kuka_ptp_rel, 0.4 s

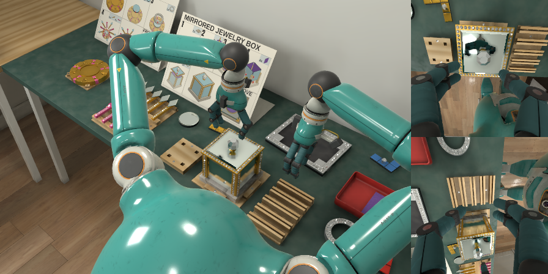R joints 141 54 -76 104 127 -97 -96, 393 -40 1000, -17 1 -98, -98 -1 17, 46, tips 0 -32 146, 12 31 147, -12 31 147. L joints 150 81 -86 121 -56 95 -18, 389 180 1004, -1 1 -100, -1 -100 -1, 65, tips 0 42 145, 12 -40 146, -12 -40 146. Torso joints 335. Base. Camera -300 -313 1798, 54 46 -70, 64 -77 0

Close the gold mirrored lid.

R: PTP_REL {A1 0.02, A2 0.10, A3 0.04, A4 -0.09, A5 0.02, A6 -0.10, A7 -0.13}
R: GRIP(45.8)
L: PTP_REL {A1 4.91, A2 4.49, A3 0.66, A4 -0.76, A5 4.29, A6 5.68, A7 -2.13}
L: GRIP(65.6)
